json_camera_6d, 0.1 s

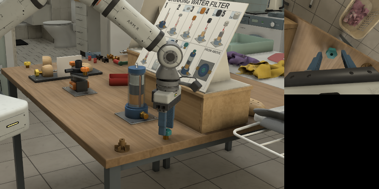R 72 99 1226, -3 95 30, -41 26 -88, 54. Base. Camera 496, 1 -95 -30
{"arm": {"position": [0.072, 0.099, 1.226], "rotation": [0.913, 0.145, -0.381, -0.407, 0.261, -0.875], "gripper": 0.054}, "base": [0.000, 0.000, 0.000]}

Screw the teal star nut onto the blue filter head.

{"arm": {"position": [0.072, 0.111, 1.230], "rotation": [0.913, 0.144, -0.381, -0.407, 0.262, -0.875], "gripper": 0.054}, "base": [0.000, 0.000, -0.001]}
